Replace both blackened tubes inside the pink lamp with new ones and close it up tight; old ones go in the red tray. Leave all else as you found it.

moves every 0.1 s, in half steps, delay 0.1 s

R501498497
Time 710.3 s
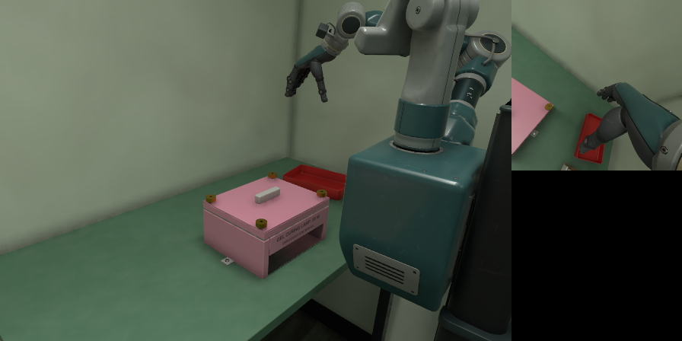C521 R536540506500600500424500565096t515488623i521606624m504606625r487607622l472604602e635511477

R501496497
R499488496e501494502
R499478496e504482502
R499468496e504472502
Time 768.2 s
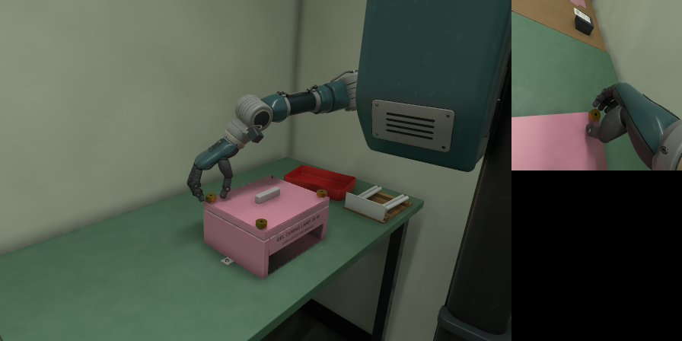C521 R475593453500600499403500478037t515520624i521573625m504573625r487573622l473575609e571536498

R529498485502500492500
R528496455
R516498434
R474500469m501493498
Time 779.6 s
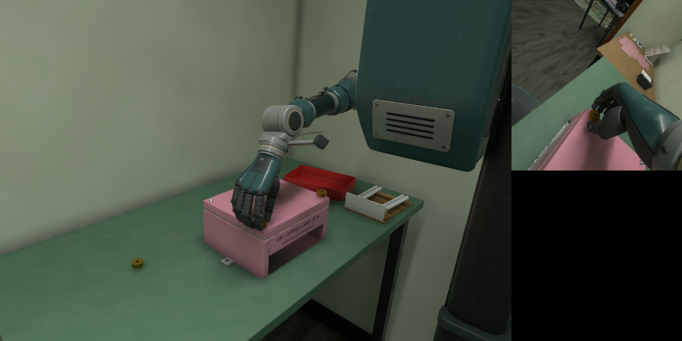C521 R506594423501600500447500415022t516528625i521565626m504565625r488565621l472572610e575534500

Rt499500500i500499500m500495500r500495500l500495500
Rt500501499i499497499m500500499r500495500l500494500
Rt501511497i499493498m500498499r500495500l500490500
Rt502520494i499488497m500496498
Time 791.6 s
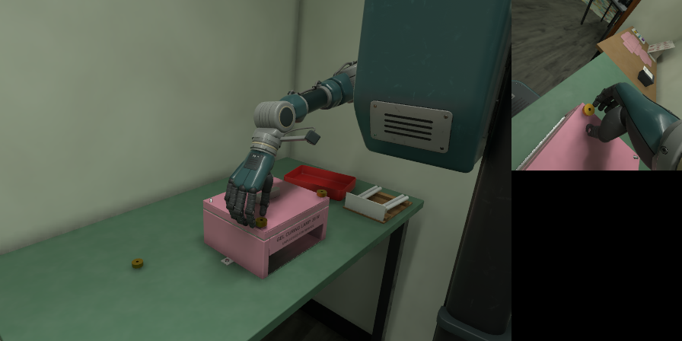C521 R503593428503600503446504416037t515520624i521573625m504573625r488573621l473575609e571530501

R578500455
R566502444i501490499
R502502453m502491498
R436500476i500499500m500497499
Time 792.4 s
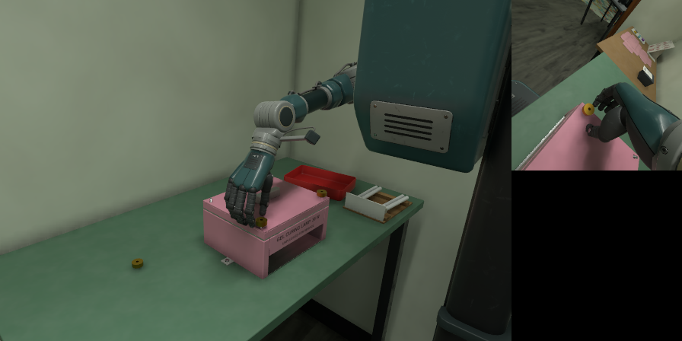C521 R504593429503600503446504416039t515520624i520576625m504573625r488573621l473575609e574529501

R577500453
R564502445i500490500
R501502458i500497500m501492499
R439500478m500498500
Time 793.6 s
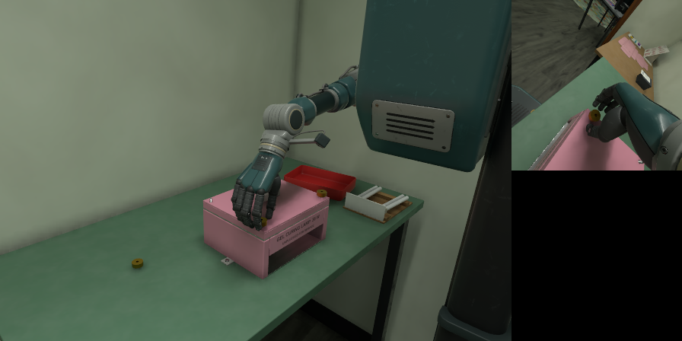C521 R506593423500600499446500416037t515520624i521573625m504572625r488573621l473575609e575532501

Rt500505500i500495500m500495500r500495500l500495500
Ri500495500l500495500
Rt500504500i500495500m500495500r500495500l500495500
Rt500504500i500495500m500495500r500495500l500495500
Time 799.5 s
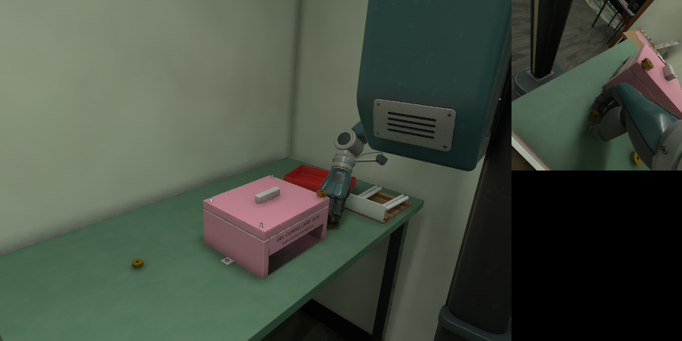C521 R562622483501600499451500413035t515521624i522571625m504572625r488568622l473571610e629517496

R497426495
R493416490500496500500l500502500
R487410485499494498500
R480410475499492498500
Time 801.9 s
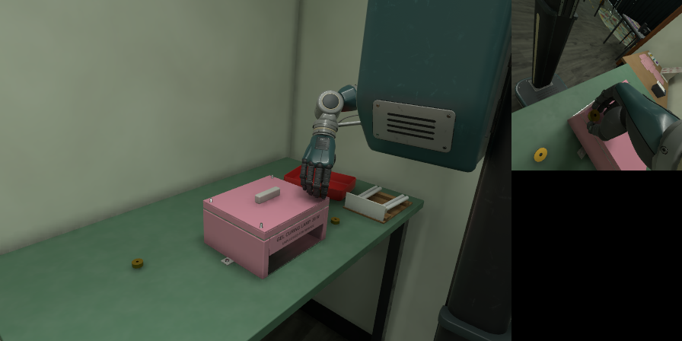C521 R546594464500600500471500404025t515526624i521566625m504566625r488564622l473566609e623515500

Rt500504500i500501500m500496500r500495500l500495500
Rt500504500m500501500r500495500l500495500
Rt500499500i500499500m500499500r500498500
Rt501508498i500494499m500497499l500500499
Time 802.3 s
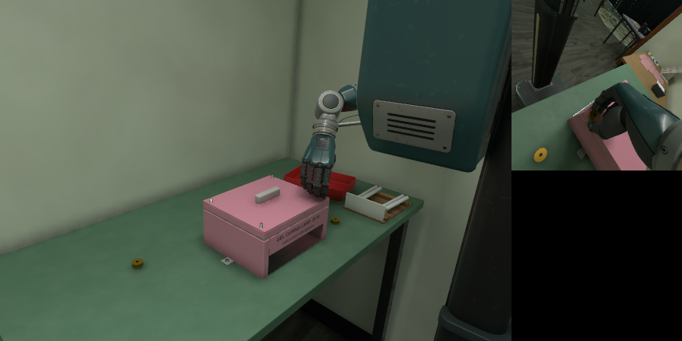C521 R545594464500600500471500404021t515529624i521566625m504565625r488558622l472560609e623515500

R501500497501494502500t501517495i500489497m500493498r500501500l500501500
R501500497501458502500t502520493i499488496
R501498497500420500500t501515495i499491497m501495498
R498498497501402497500t501515496i499491498m501493498r500499500l500499500e412520523
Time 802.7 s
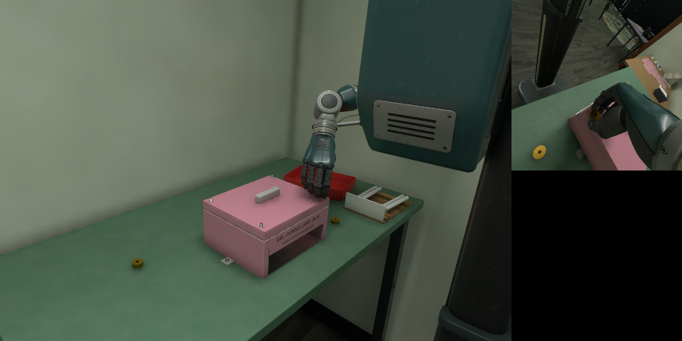C521 R546594465499600501492501400017t516532624i521563625m503564625r488558622l472560609e616518502

R499498496502398499500t501517494i500489497
R501498494502396499500t500520493i499488496m500492497e411512514
R502500496502404499500t500523492i499486496
R502500496502440499500t500523491i499487496
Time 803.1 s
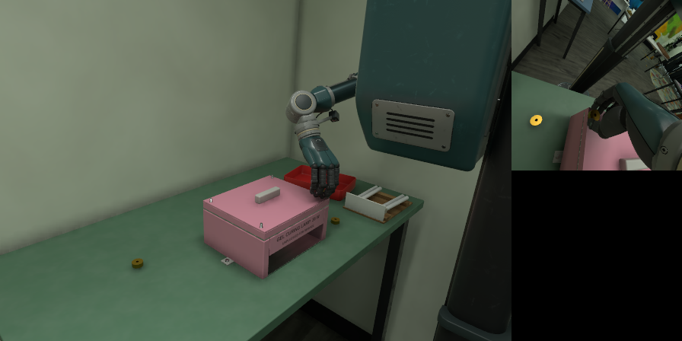C521 R545594465499600501562501422016t517531624i521563625m503563625r488557622l472560609e597521505

R502498496500478500500m501493497
Rt499523491
hold
R501500494t499517494i499490497m501494498
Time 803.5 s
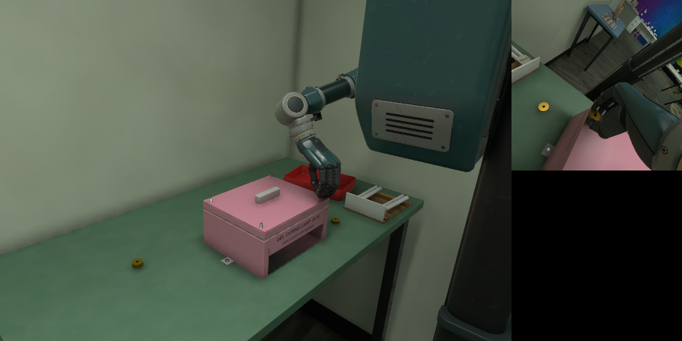C521 R545594465499600500576501435016t516531624i521563625m503563625r488557622l472560609e595521505

Rt500506498i500497499m500498499
R499498496502504499500t501500500i500501500m500501500r500501500l500501500
R497496509504516502500t501499500i500502500r500502500l500502500
R498494530507528507500t500499500i500502500m500502500r500503500l500503500
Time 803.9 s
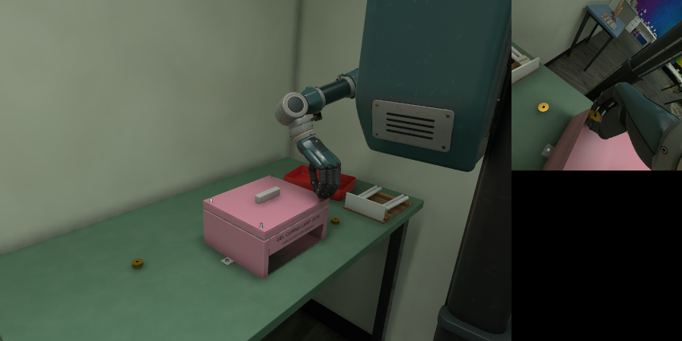C521 R545594465499600501575501434018t516530624i521563625m503563625r488557622l472560609e595521505

R529494543506534506500t500498500i500501500m500501500r500503500l500503500
R554498541502534503500t500494500i500503499m501499498r500507500l500507500
R538502492503522501500t499492500i500507500m502499497r501510499l500511500e549486494
R495506438r502507498l500511500e482506502
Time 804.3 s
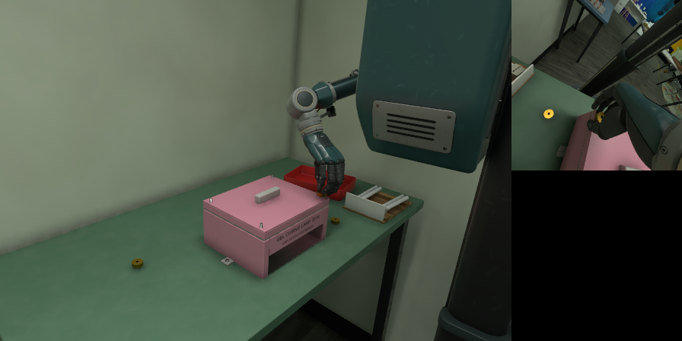C521 R552592471496600503557505418027t517526624i521568625m503569626r487568622l472566609e609517504

R439500445r501507499e429518509
R415498488502504499500r500502500e425518507
R463500527500516500500r500499500e488500501
R534500547498528501500
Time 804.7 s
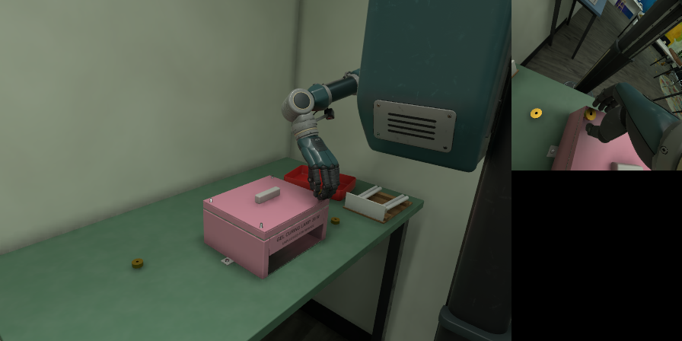C521 R539593464497600504554505416037t516521624i521573626m504573625r488575621l472575609e598520505

R581500542501534502500r500499500
R586500520501532502500i500491499m500499500
R536500471500520500500m501493499
R474500433i500499499
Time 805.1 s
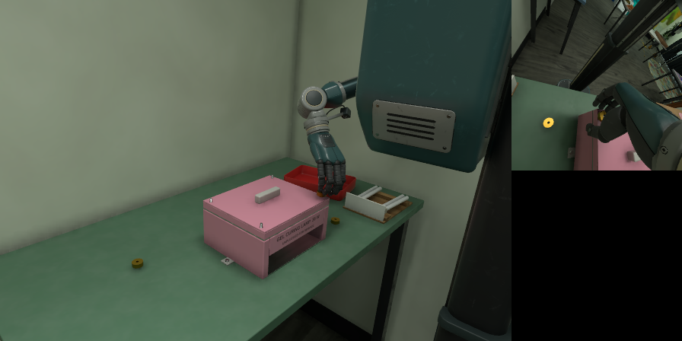C521 R554593470497600504533505406037t516521624i521573625m504573625r487574621l472575609e616516502

R424498459i500501500
R416500511502502499500e430510514
R475500538500516500500t498500500m500501500
R547500538500528500500
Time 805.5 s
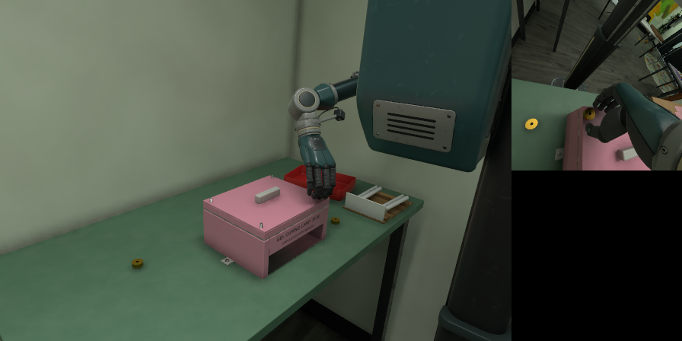C521 R541593464498600505532505405037t516521624i521573625m504572625r487573621l472575609e603519505

R592498518501534502500
R589500496501532502500i501491499
R528500462500520500500m501493499
R456500443i500499500
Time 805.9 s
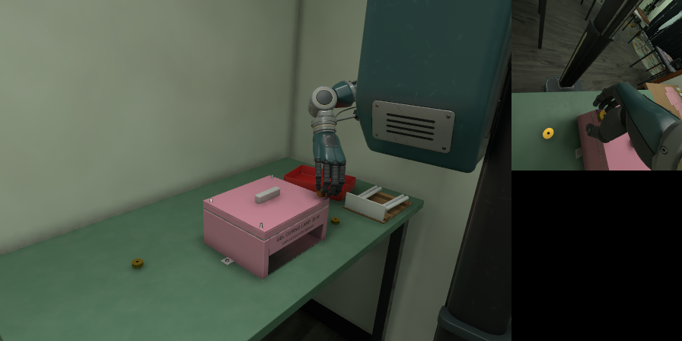C521 R555593467498600505508505400038t515521624i521573625m504574625r487574621l472575609e622515500

R416498479m500499500e424520523
R423500533502502499500e441508516
R487500545500516500500e511492498
R557500524498528501500
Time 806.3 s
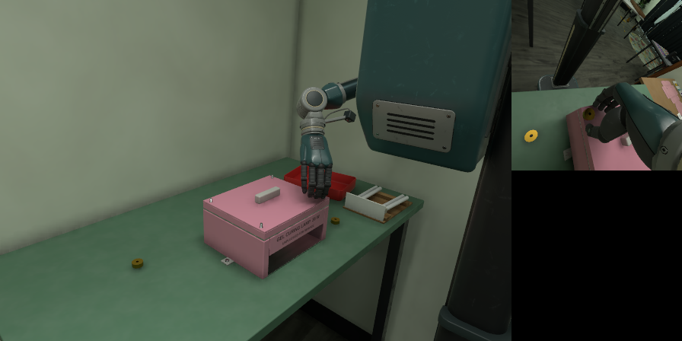C521 R540593467499600505505505400037t515520624i521572625m504572625r487574621l472575609e612517503

R593500495501534502500
R584500475503532501500
R517500457500520500500
R445500455
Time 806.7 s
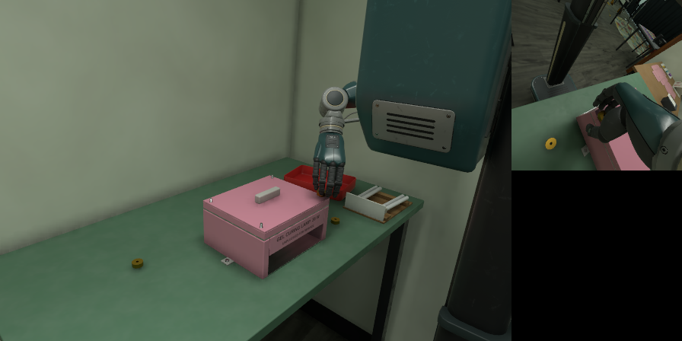C521 R554593466499600505484505401038t515520624i521573625m504574625r487575621l472575609e628512497

R415500502
R434500552502502499500
R497500546500512500500
R563498511500520500500
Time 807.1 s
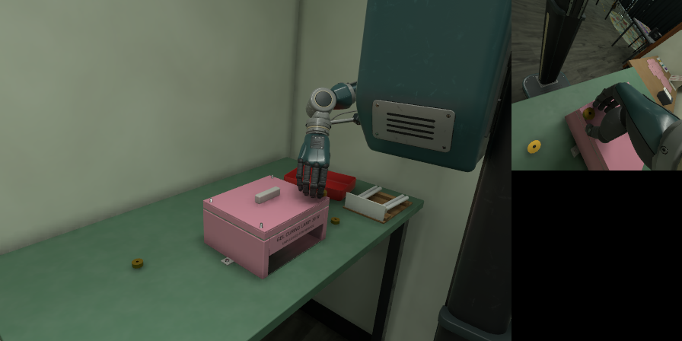C521 R541593468500600505479505402037t515520624i521572625m504573625r487574621l472575609e619516501

R589498479501516502500
R577500465
R510500462m501492499
R445502465m500498500e443520526
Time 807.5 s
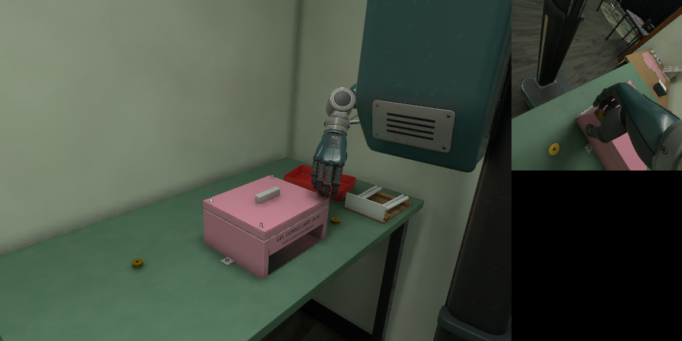C521 R555593464500600505470505405038t515520624i521573625m504573625r487574621l472575609e631513496

R437502492494500499500
R468504521491500501500m500501500
R496502519
hold
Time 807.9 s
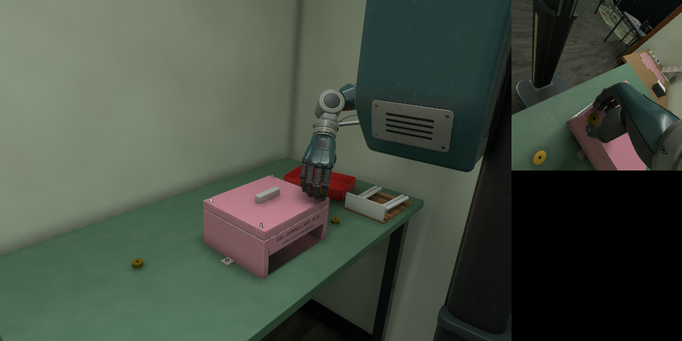C521 R545594463500600501470501405037t515520624i521572625m504572625r487574621l472575609e623515500

hold
hold
hold
hold
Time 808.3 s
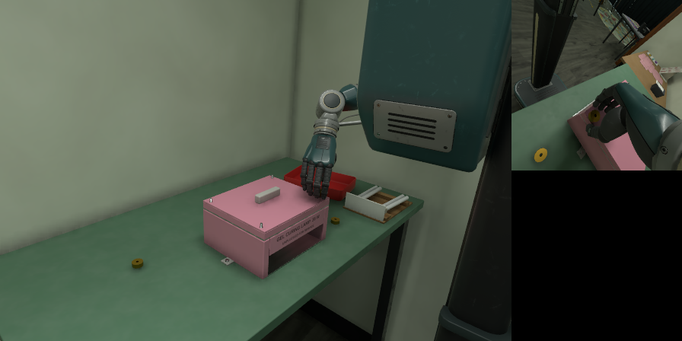C521 R546594464499600501470500405037t515520624i521572625m504573625r487574621l472575609e623515500

R511498509504500499500
R526496517508500497500
R552496501506500498500
R560498479
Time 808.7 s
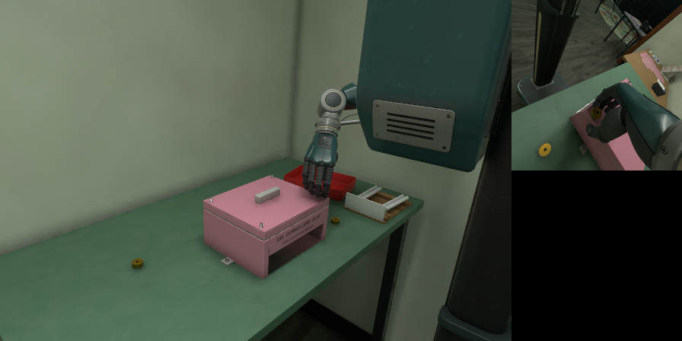C521 R549593466500600504470504405040t515520624i521572625m503577626r487574621l472575609e628513497

R509500460502500499500m501494499
R443500461m500498499r501497500
R416500511m500499500
R438500559m500501500
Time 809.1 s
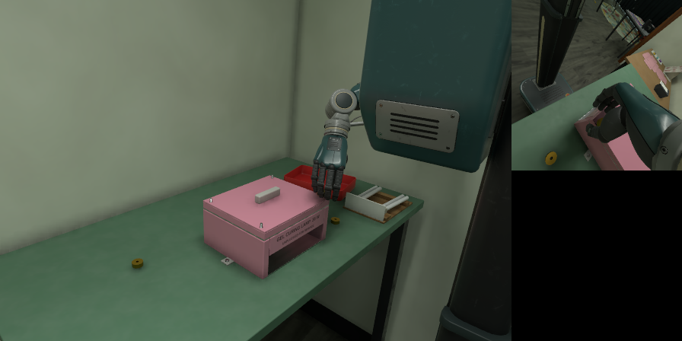C521 R547593461501600505471505405037t516520624i521572625m504572625r488573621l472575609e622516500

R499500549
R559500509
R585498476i501499500
R576500463i502491499m500499500
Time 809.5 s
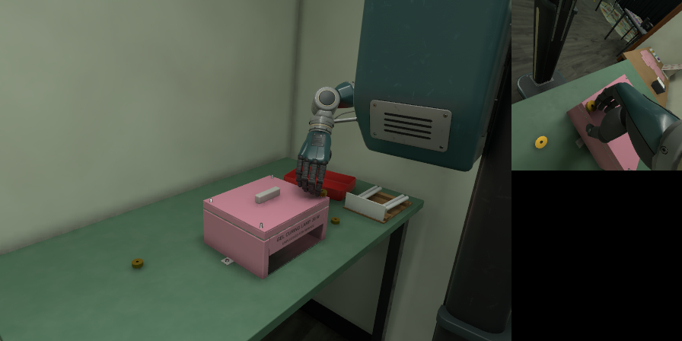C521 R548593468500600504470504405043t515520624i520578626m503579626r488573622l472575609e629513497

R511500456m501492499e497494502
R443502461i500499500e437520528
R416500511m500499500
R437500557i500501500m500501500
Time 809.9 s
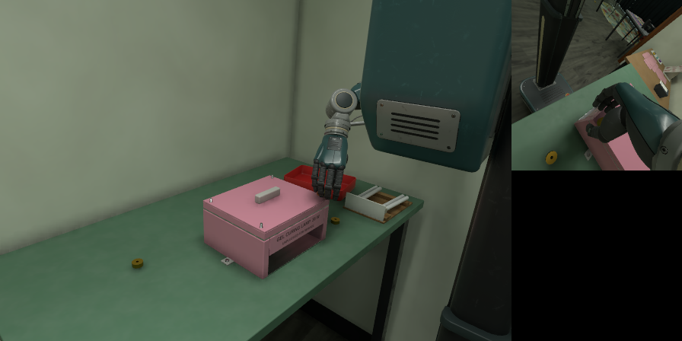C521 R547593461500600505470505405037t516520624i521572625m504572625r488573622l472575609e621515500

R501498548
R560500507
R587500475
R576500463i501490500
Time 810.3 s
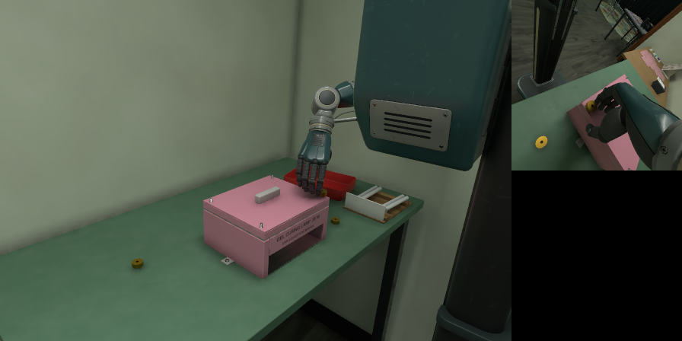C521 R546593468500600504470504405042t515520624i520581626m504574625r488573622l472575609e624514499

R511500456i500496500m501492498r500499500
R441502463i500499500
R415500509m500499500
R437500557i500501500
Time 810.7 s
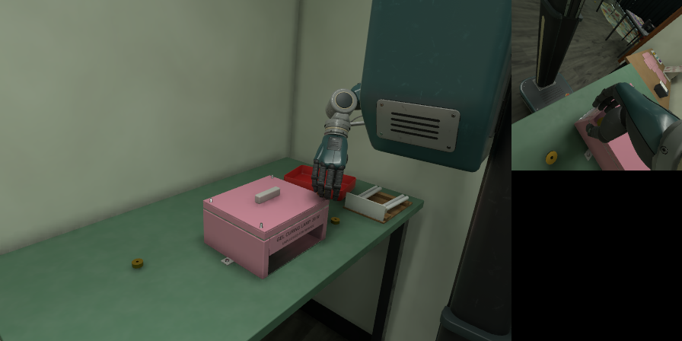C521 R547593461500600505470505405037t515520624i521572625m504572625r487573622l472575609e622516500

R502500547
R560498507
R587498475
R577502465i501491499
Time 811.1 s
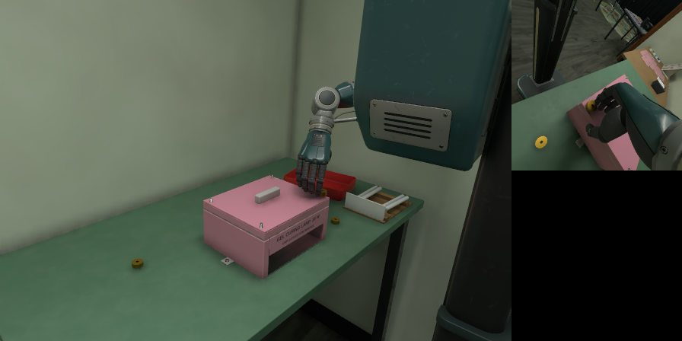C521 R548593468500600504470504405043t515520624i521579626m502578626r487573622l472575609e629513497

R512502461
R447500464i500499500e445522525
R438500491496498501500e446516524
R469502518492500503500
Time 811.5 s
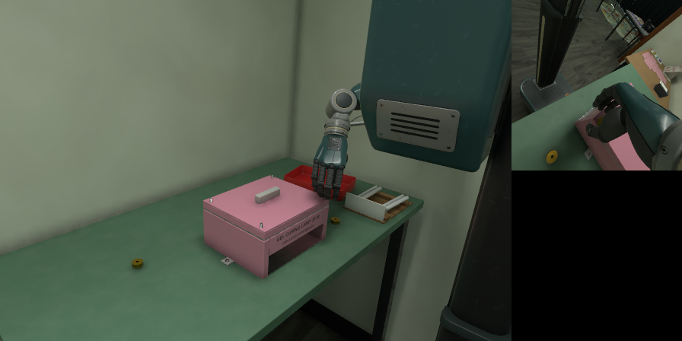C521 R548593461500600504471504405037t515520624i521572625m504573625r487574622l472575609e623515500

R496502519
R503500505498500501500
R502498496
hold
